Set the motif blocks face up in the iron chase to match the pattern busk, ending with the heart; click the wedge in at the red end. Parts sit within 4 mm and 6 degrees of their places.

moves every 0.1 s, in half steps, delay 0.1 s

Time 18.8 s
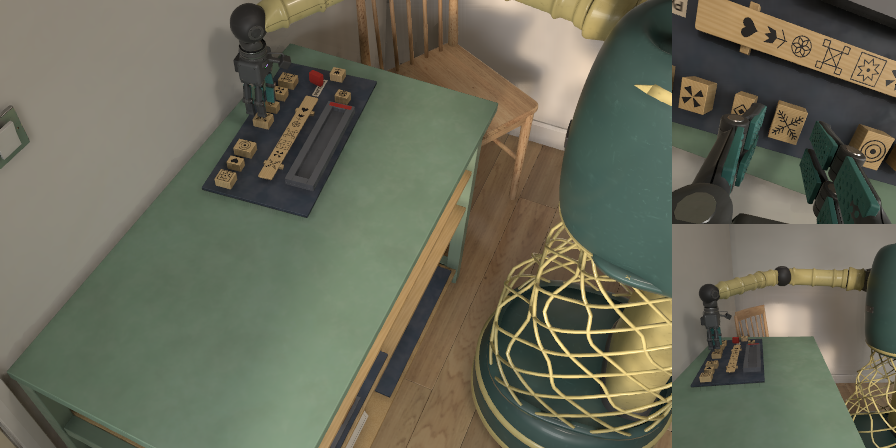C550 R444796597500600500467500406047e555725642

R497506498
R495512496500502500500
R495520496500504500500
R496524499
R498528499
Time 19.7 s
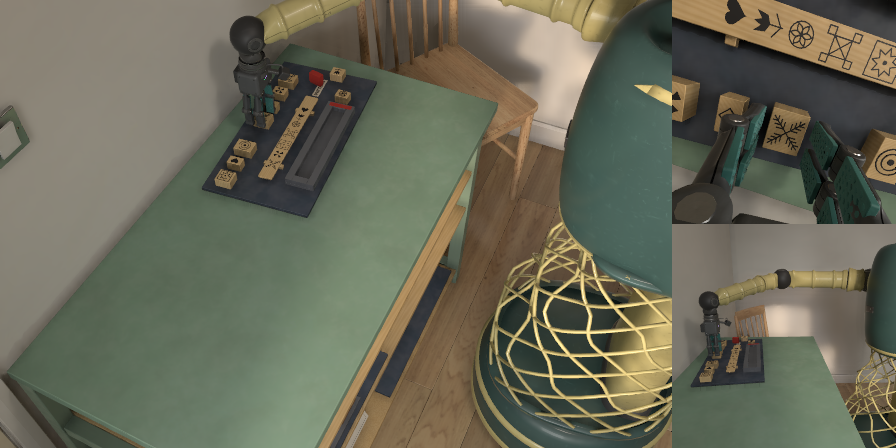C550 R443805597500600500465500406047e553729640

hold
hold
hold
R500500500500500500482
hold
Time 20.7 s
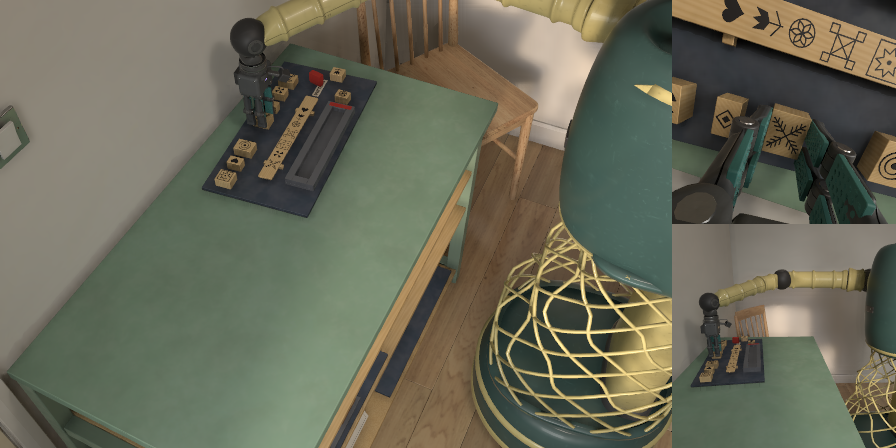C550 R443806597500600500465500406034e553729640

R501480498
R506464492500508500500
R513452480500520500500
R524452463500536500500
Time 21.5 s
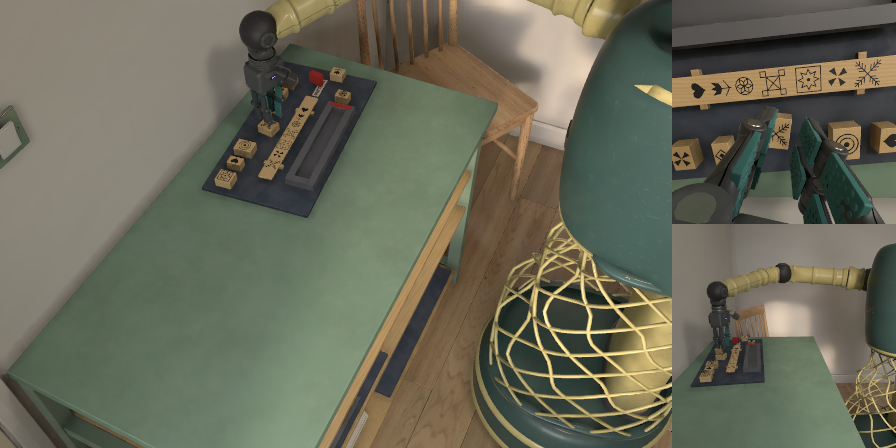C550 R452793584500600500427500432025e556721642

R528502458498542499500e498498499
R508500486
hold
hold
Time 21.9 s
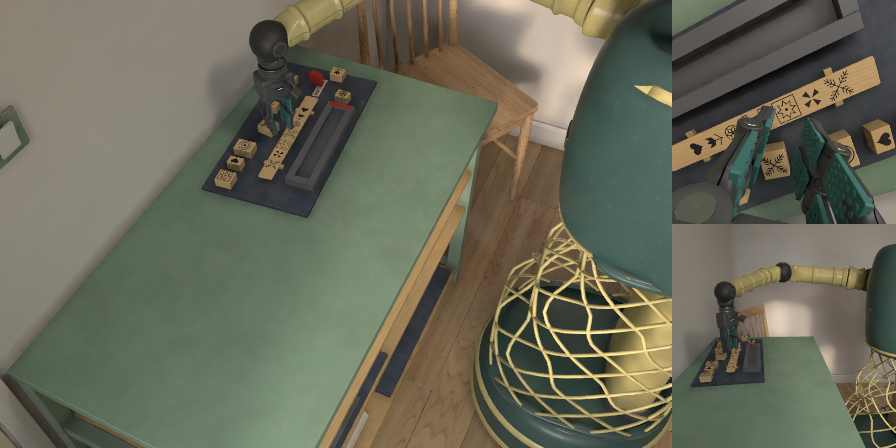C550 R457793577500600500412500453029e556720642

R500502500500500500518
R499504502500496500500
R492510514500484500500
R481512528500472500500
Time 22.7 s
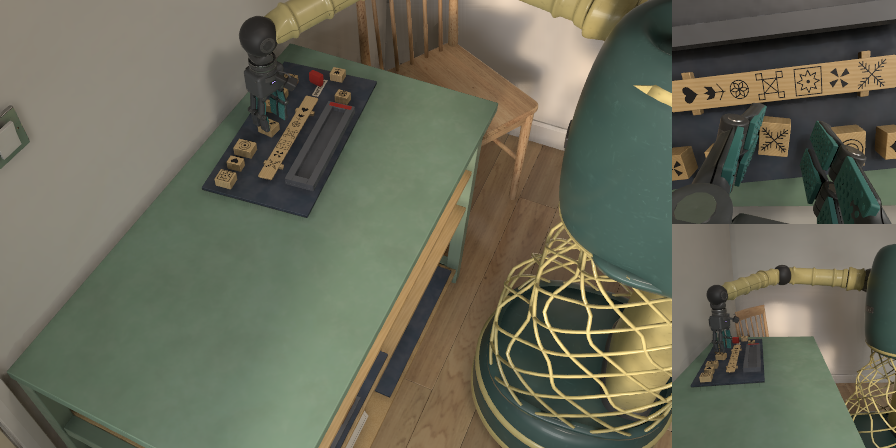C550 R449797586501600499434500425047e555723642

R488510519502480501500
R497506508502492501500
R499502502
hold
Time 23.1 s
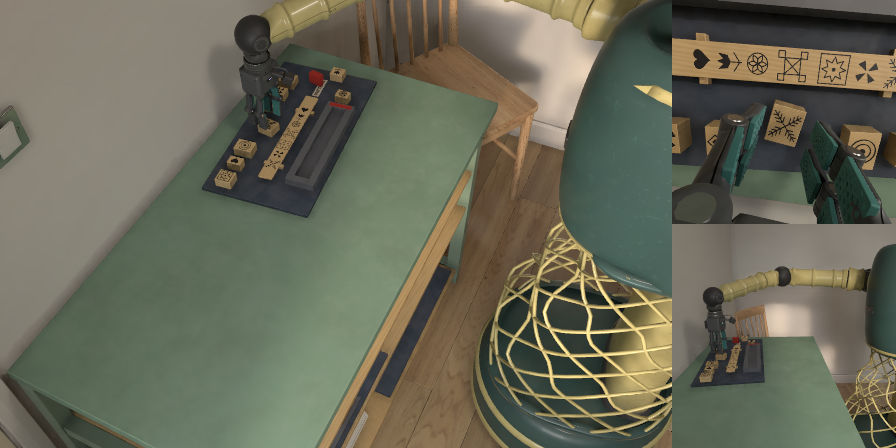C550 R447799590500600500445500416047e554725641

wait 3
R502500501
R500500503
hold
hold
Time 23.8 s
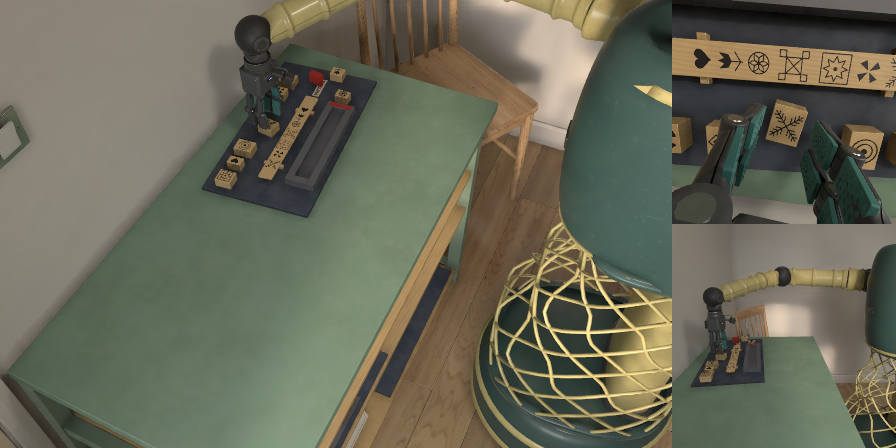C550 R447799590500600500445500416047e555725641

hold
R501506498
R501514496
R500522497
R500524497
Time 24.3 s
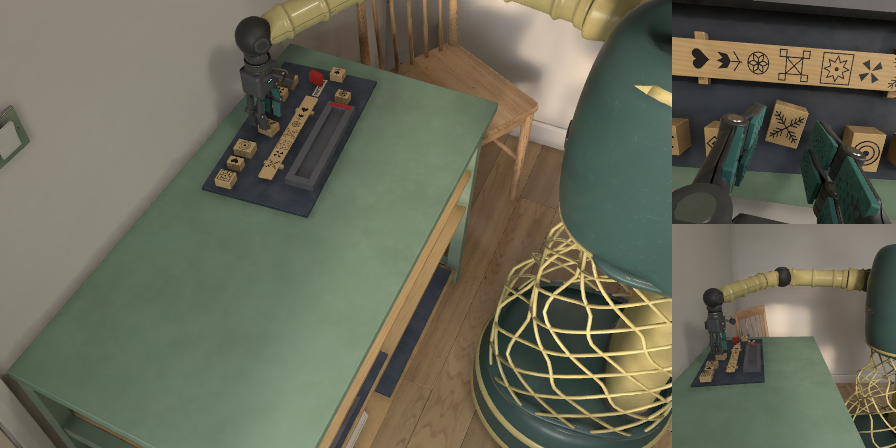C550 R447802590500600500445500416047e554727641

R500520500
R500512500
hold
hold
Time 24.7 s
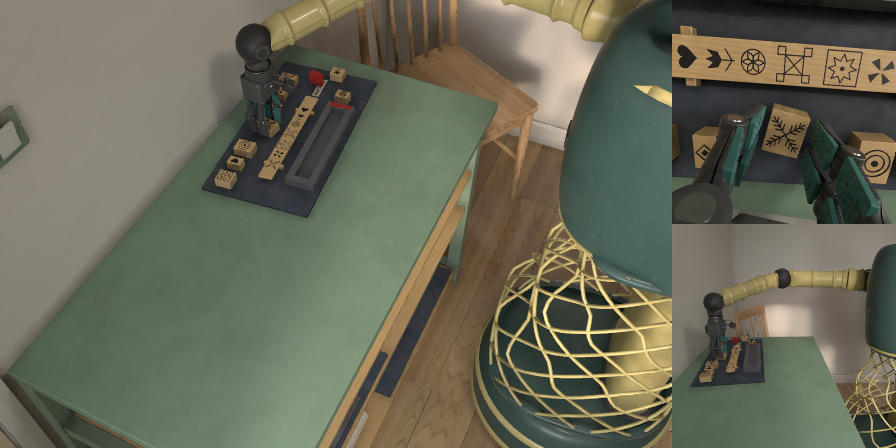C550 R447805590500600500445500416047e554728641

R500500500
hold
R500500500500500500479
hold
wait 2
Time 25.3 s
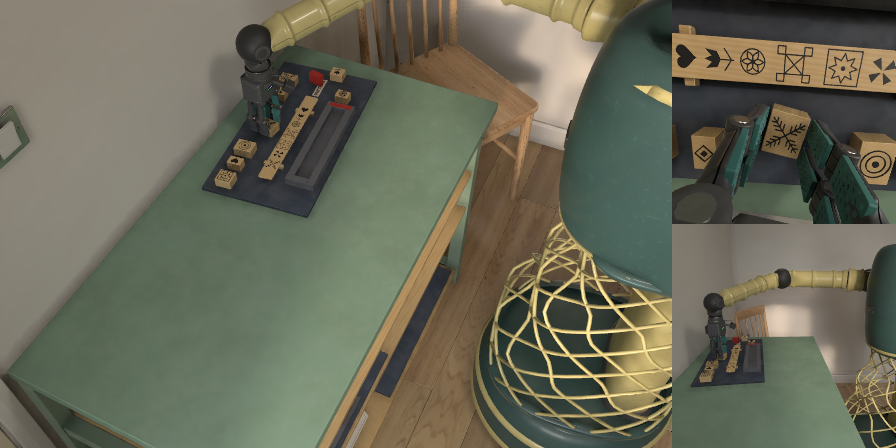C550 R447805590500600500445500416034e554728641

R501498498
R501488498
R502472497500504500500
R510456487500514500500
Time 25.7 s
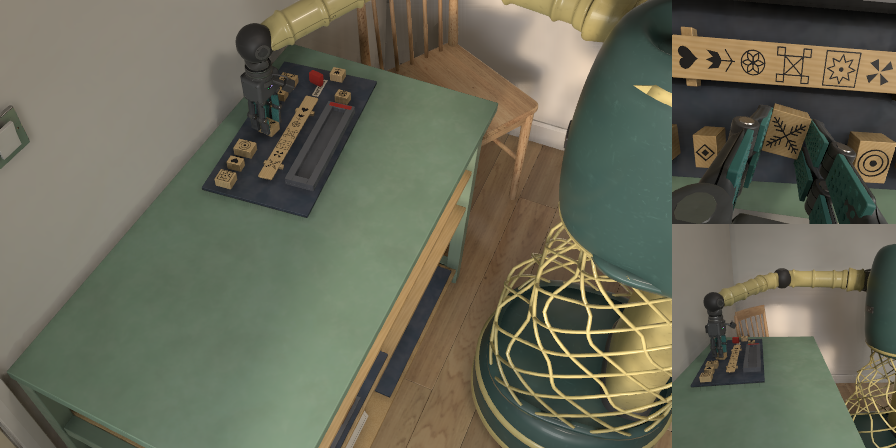C550 R447804590500600500445500417034e554728641

R519450472500528500500
R534456450500546500500
R543468435500562500500
R548482426498572499500e505486504
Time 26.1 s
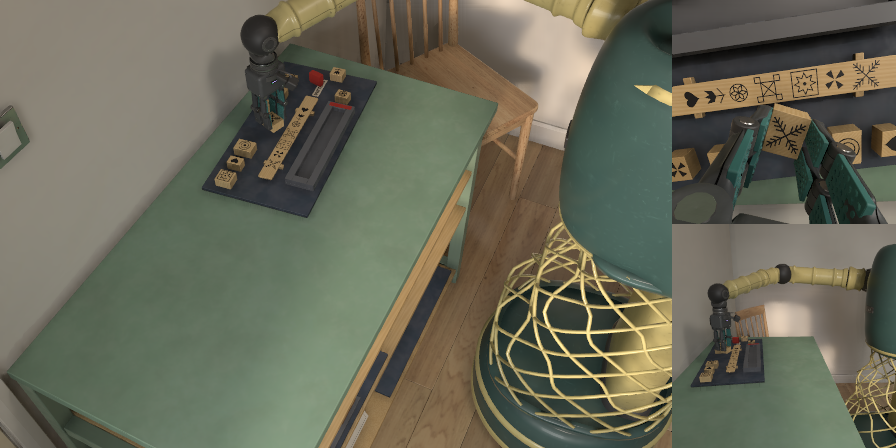C550 R452795582499600500425500434034e555722642

R551494426498576499500e500488497
R551500426498576499500e500488497
R551500423498576499500
R549500424498574499500
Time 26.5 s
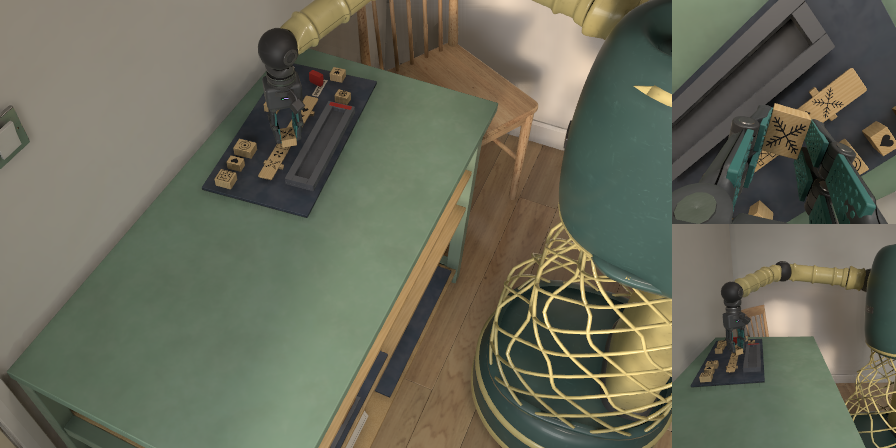C550 R463793567499600500401499484034e556718642

R547504430498568499500
R536512447498554499500
R527522463498538499500
R513526480498522499500
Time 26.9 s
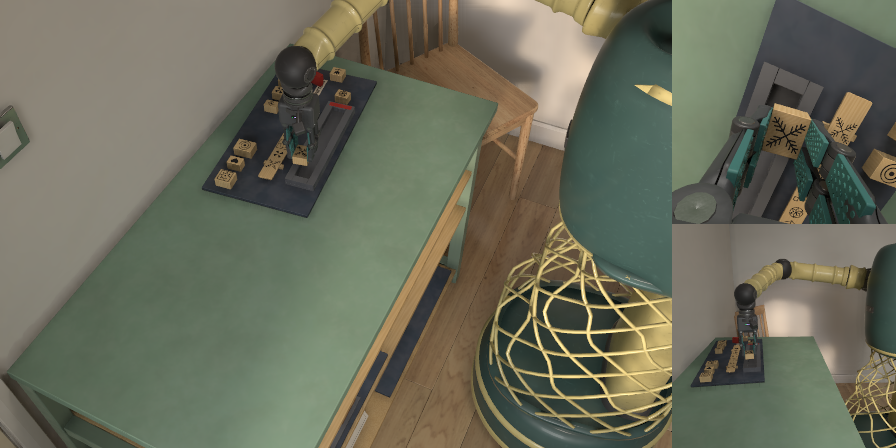C550 R472795554500600500404500529034e554715639

R503522492500508500500
R501512498
hold
hold
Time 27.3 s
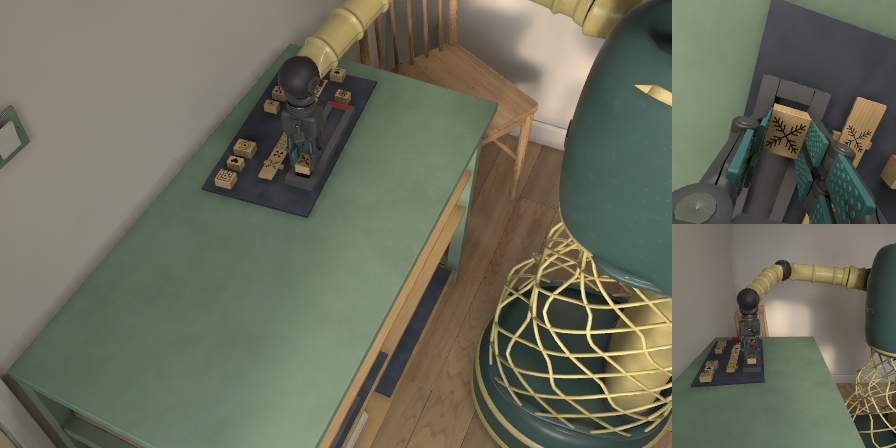C550 R474799552500600499406500535034e554717638

R500500500
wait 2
R500502500
R498504499
R498508499
R500510497500502500500
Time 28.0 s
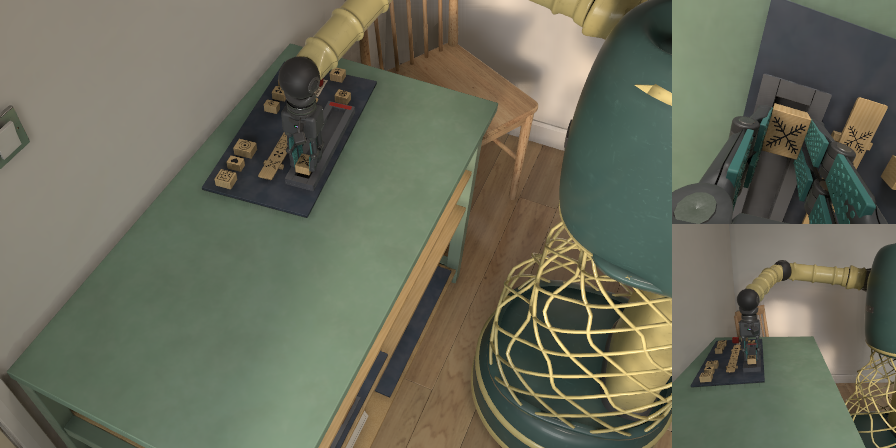C550 R473800552500600499406500535034e553717638

R501510498
R501510498
R500508497
R498508496
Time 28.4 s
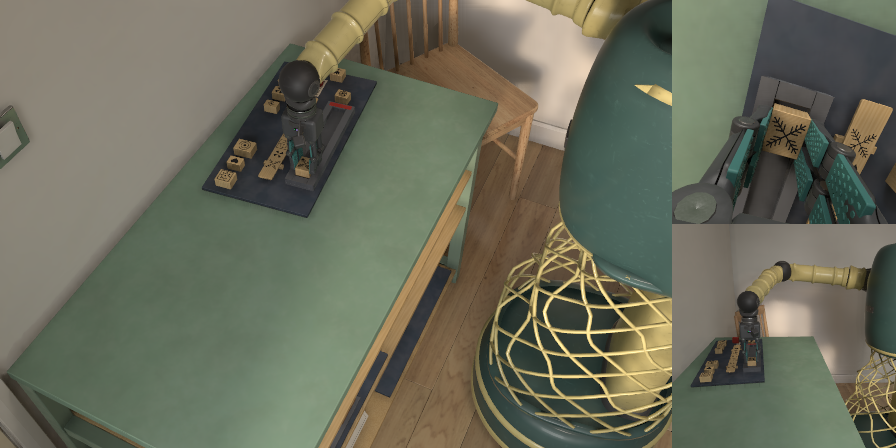C550 R473802552500600499407500536034e553718638

R497506495
R498506493
hold
R500502497
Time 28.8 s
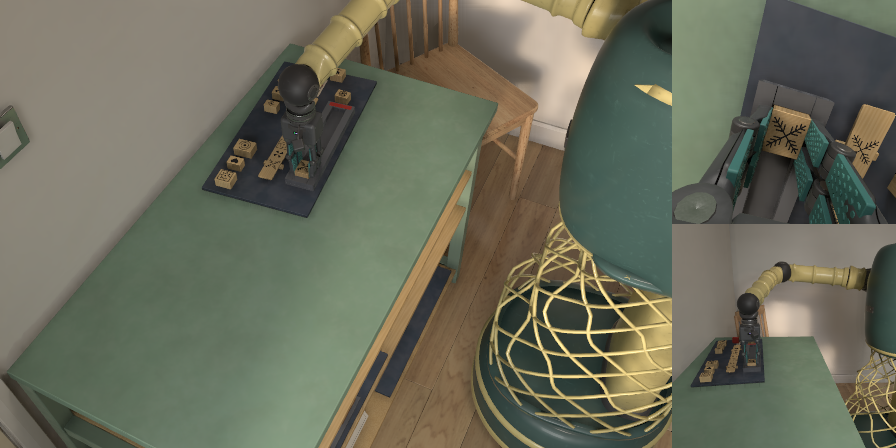C550 R473804551500600500407500536034e552719637

hold
hold
R500500500
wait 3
R498500499500500500515
R498500499500500500513
R501500498
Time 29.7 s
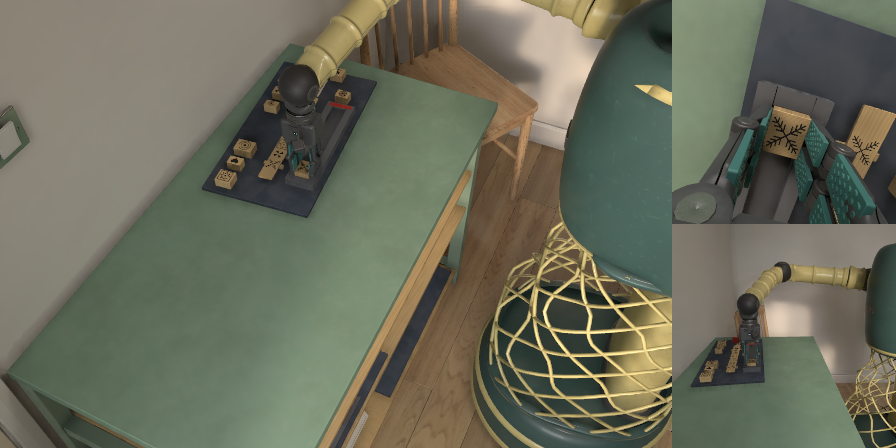C550 R473804551500600499407500536036e552719637

hold
hold
hold
R499488502
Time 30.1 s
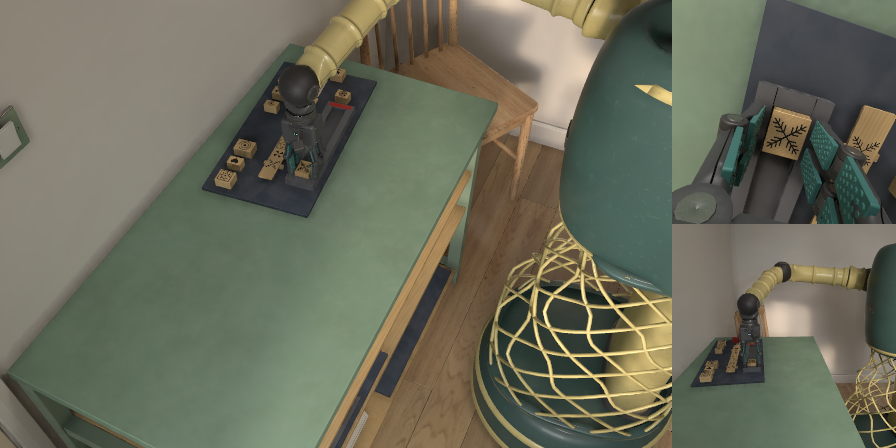C550 R473804551500600499407500536047e552719637

R498476503
R492464519
R488462541
R480470571
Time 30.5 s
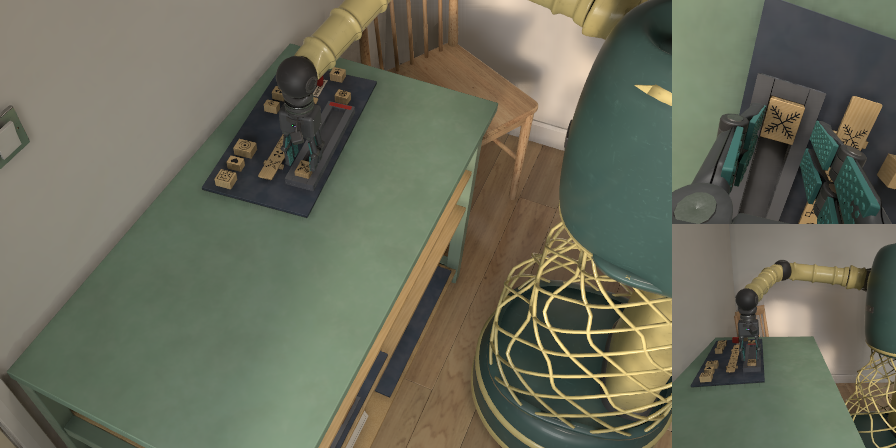C550 R472798554500600499407500536047e553717638

R474484591
R470494606
R468500609500498500500
R468502612
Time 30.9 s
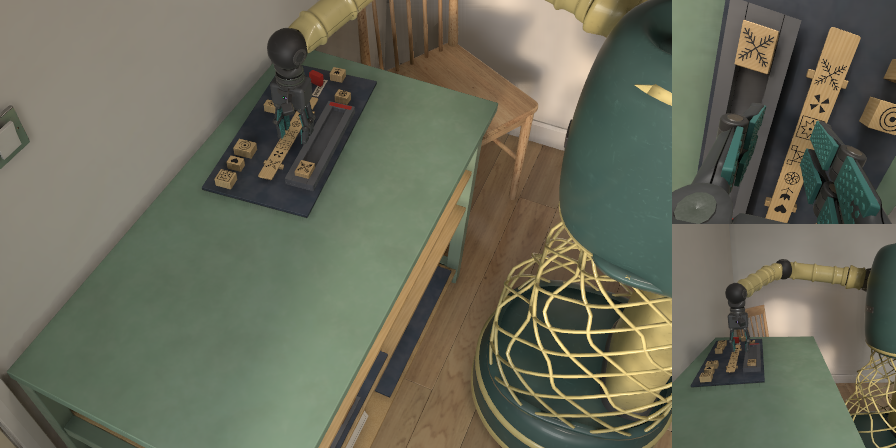C550 R466795574500600499407500536047e559715645

R469502611e522516530
R468500609
R468500609
R470502606
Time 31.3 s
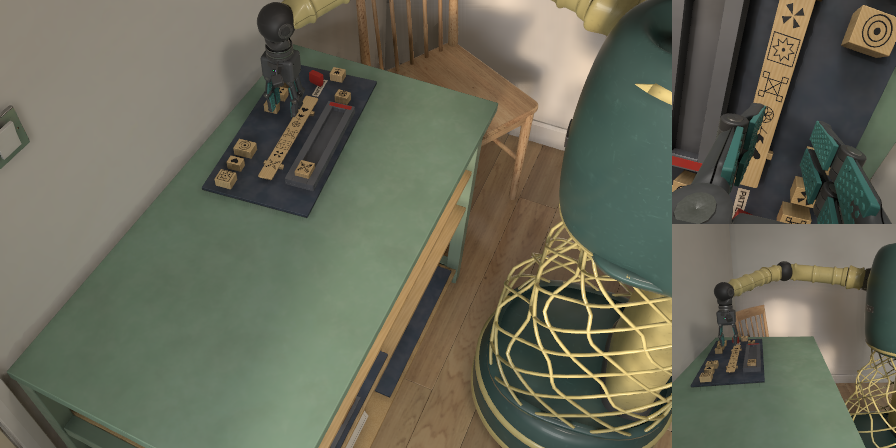C550 R459795597500600499406501535047e564718652

R472504600
R478510580
R484516553
R490520525
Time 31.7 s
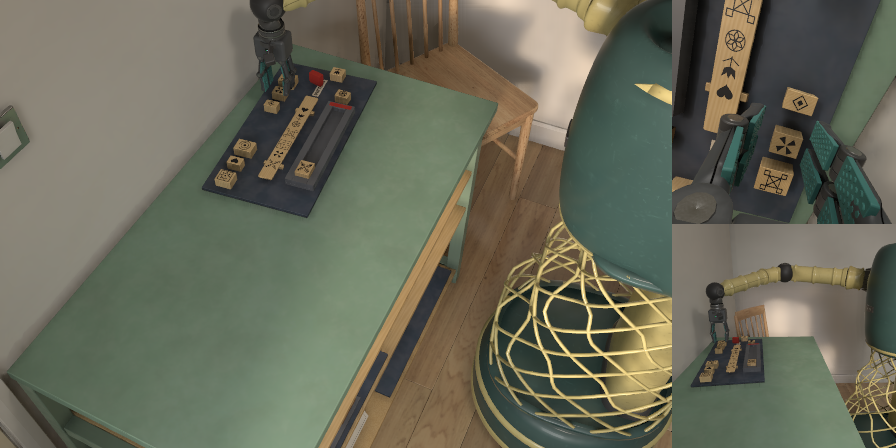C550 R453797617500600498406501535047e566720655

R495518509
R500510500
hold
R501500498
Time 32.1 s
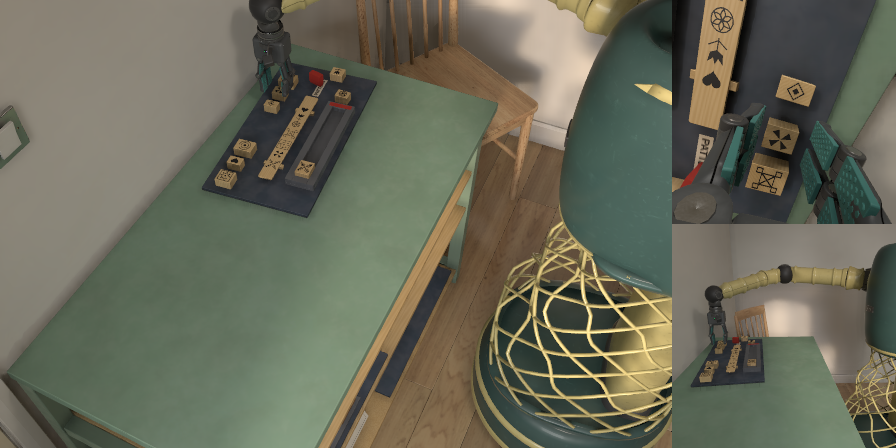C550 R452800619500600499406500535047e566722654

hold
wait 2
R501506498501498498500
R501514498
R501520498
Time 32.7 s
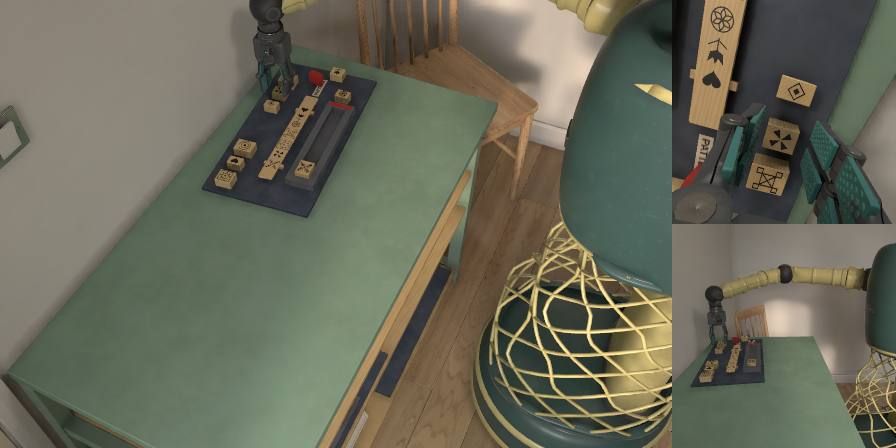C550 R453800619500600499406500534047e566722654

R500522500
R500516500
R500512500
hold
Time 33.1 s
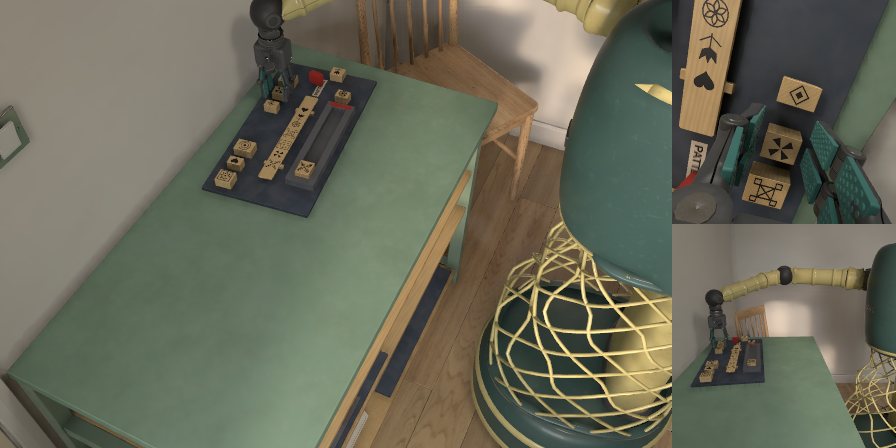C550 R453805619501600500406501534047e565725654

hold
hold
R501500498500500500479
hold
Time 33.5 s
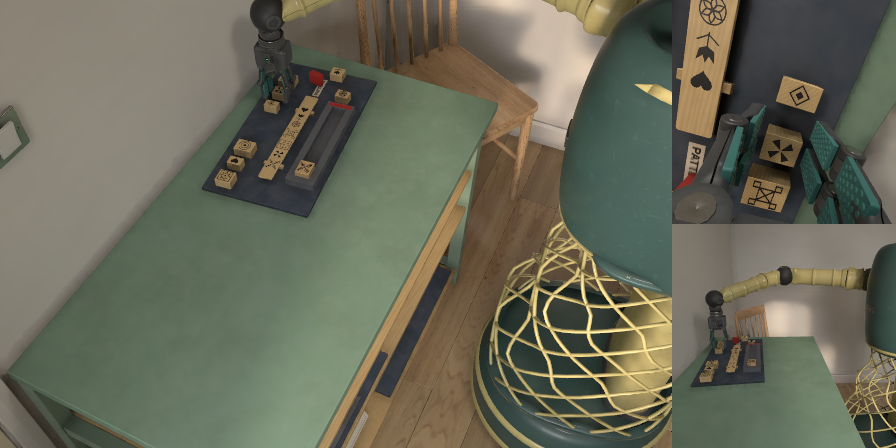C550 R453805619500600500406501534046e565725654

hold
hold
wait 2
R500492500500500500490
R500480497
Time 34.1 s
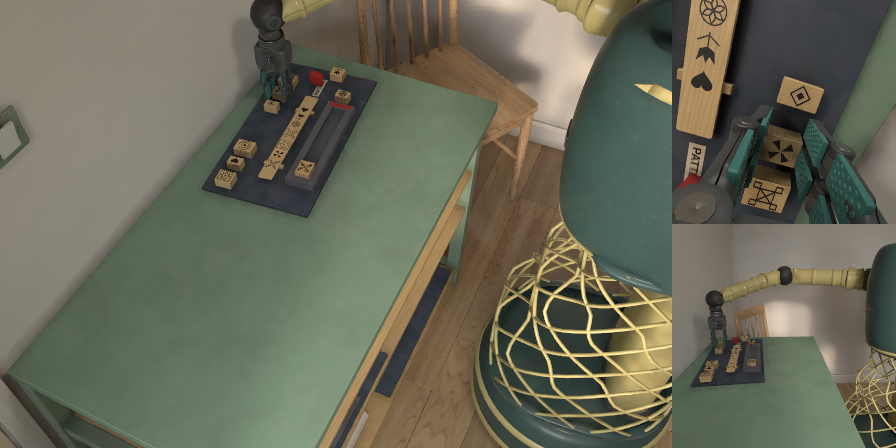C550 R453805619500600499406501534034e565724654

R504464488
R511452473
R520450452
R528462428
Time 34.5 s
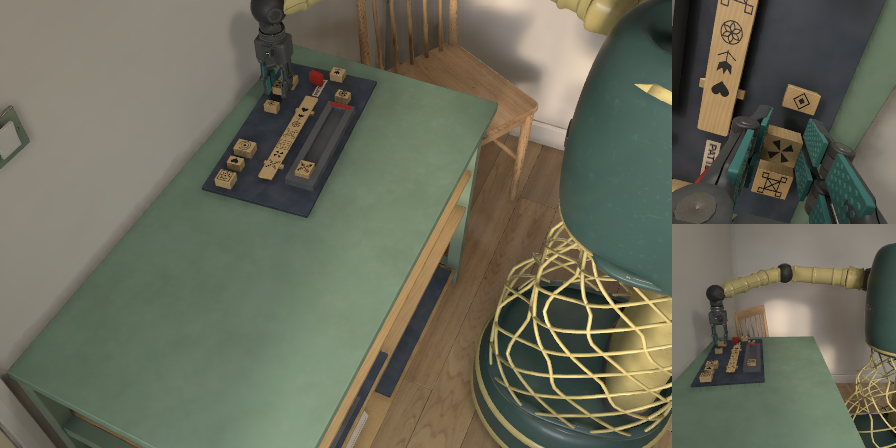C550 R454798615500600500406500534034e566721655

R534476412e498486496
R536490406
R539498406
R540500404
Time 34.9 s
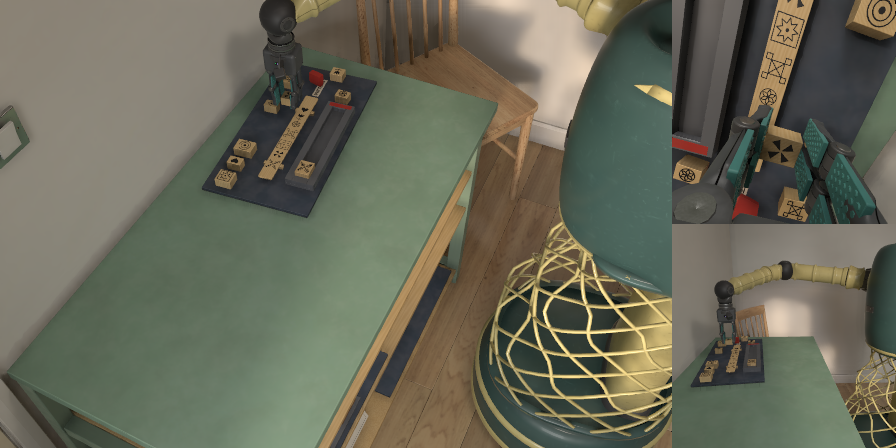C550 R462793597500600500406500534034e566717654

R540498404
R537498404
R537500404
R537502407
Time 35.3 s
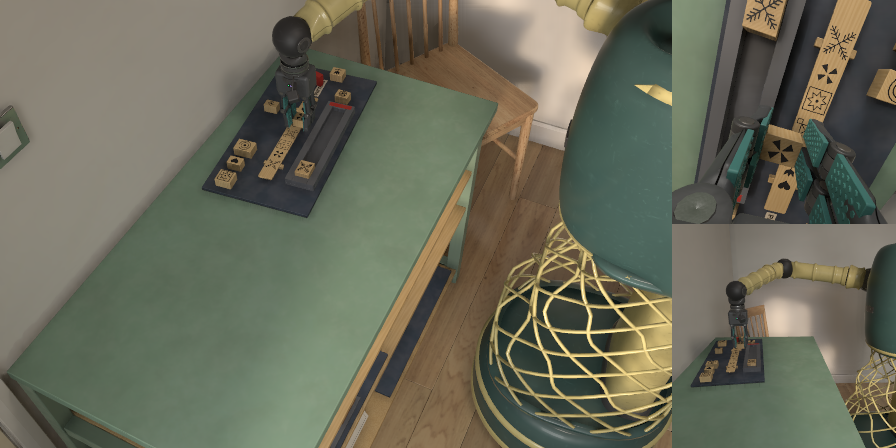C550 R470793576500600500406500534034e563714651

R532506424
R525516443
R514524466e487516487
R505526484e492518494
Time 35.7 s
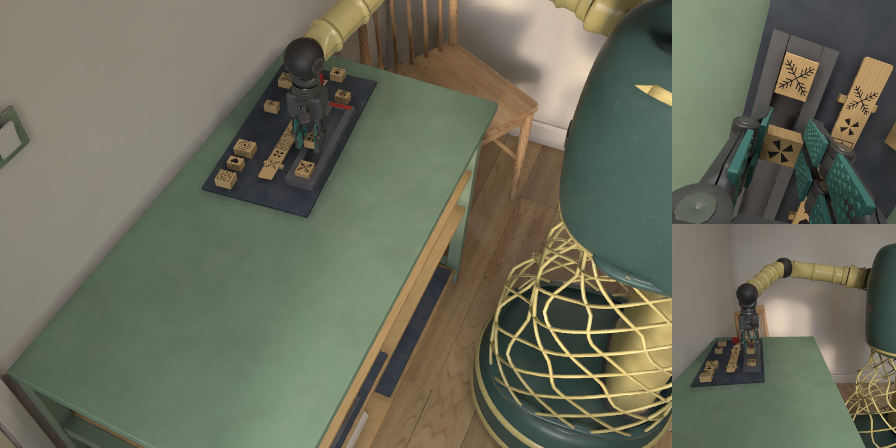C550 R477796562500600500406500534034e559713646

R502520494e499516502
hold
hold
hold
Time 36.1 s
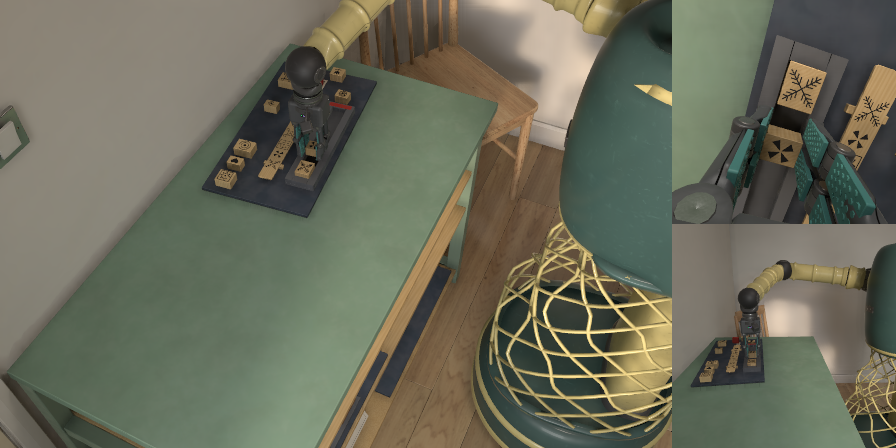C550 R477799560501600500406501534034e558716645

R500500500
R500502500500502500500
R497504500
R497506500500502500500
R498508499
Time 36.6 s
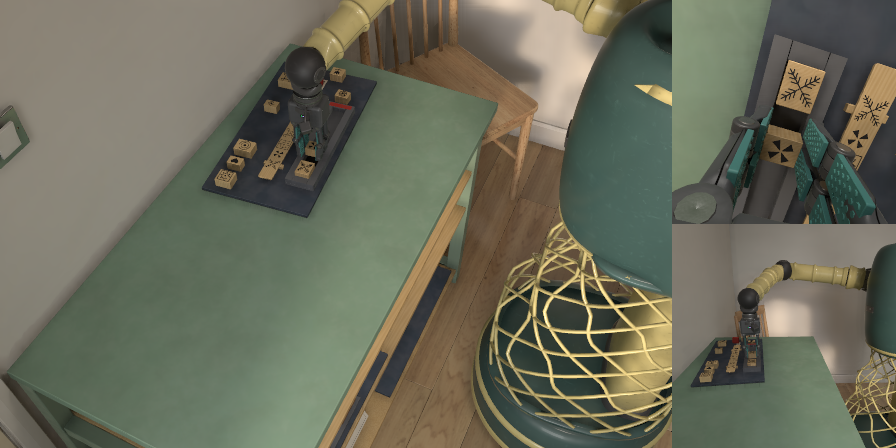C550 R477800561501600500406501535034e558717645

R498508499
R498508499
R501508498
R501510498
